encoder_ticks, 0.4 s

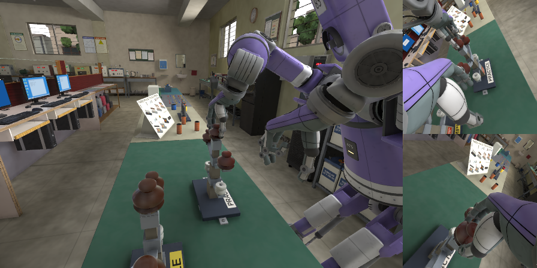R joints 149 0 -112 85 101 -103 144, 504 7 265, 0 1 -100, 36 -93 -1, 45, tips 14 16 125, 24 75 126, 6 76 125, -10 44 56. L joints 102 87 -55 128 112 -69 -19, 383 243 272, 0 0 -100, -50 86 0, 60, tips 15 -9 125, 24 -84 125, 7 -84 125, -10 -40 66. Torso joints 385. Base. Camera 557 574 456, -1 -94 -34, -100 0 2
3741,2048,770,3015,3192,877,3687,45,14,16,125,24,75,126,6,76,125,-10,44,56,3213,3040,1421,3499,3323,1260,1831,60,15,-9,125,24,-84,125,7,-84,125,-10,-40,66,385,0,0,2048

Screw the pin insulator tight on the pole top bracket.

3758,2150,799,3195,3036,1002,3463,55,14,10,124,24,83,126,6,83,125,-10,43,58,3216,3038,1424,3499,3323,1256,1835,60,16,-9,125,24,-84,125,7,-84,125,-10,-40,66,383,0,0,2048
